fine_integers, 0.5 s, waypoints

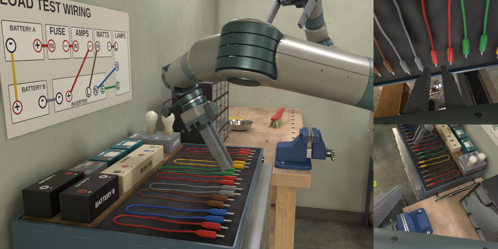R 391 -315 428, 33 56 -76, 86 -51 0, 128. L 509 199 56, -50 4 -87, -7 -100 -1, 21. Base. Camera 362 1097 344, 26 -94 -20, -96 -27 -1
39091,-31544,42782,-23186,-13201,-8457,12800,50892,19895,5644,-30091,1047,8020,2073,0,0,0

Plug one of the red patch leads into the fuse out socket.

39082,-31541,42782,-23194,-13209,-8450,12800,50900,19877,1715,-30088,1047,8016,2073,4,-2,2
